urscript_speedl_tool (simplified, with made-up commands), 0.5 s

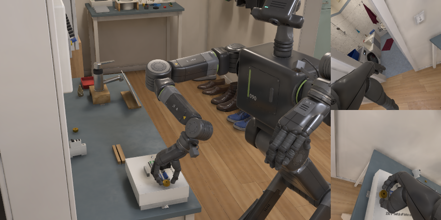R 10 895 1237, 0 100 0, -100 0 3, 25, tips 14 26 124, 23 66 125, 5 68 125, -10 41 58, -22 41 51. L 289 544 863, 0 100 1, 85 0 52, 96, tips 15 12 123, 21 -106 124, 4 -106 125, -13 -107 122, -28 -104 102. Base. Camera 991, 0 45 89, 100 -1 0

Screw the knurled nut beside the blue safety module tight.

right: speedl(in_tool([-0.002, 0.001, 0.000, 0.01, -0.01, -2.14]), a=5)
right: rq_move(181)
right: set_thumb([0.002, -0.002, 0.002])
right: set_index([0.000, 0.006, 0.002])
right: set_middle([0.002, 0.001, 0.000])
right: set_ring([0.000, 0.000, 0.010])
right: set_little([0.001, -0.004, 0.014])
left: speedl(in_tool([0.001, 0.001, -0.001, 0.00, 0.00, 0.00]), a=5)
left: rq_move(0)
left: set_thumb([0.000, 0.000, 0.000])
left: set_index([0.000, 0.000, 0.000])
left: set_middle([0.000, 0.000, 0.000])
left: set_ring([0.000, 0.000, 0.000])
left: set_little([0.000, 0.000, 0.000])
set_base([0.000, 0.000, 0.000])
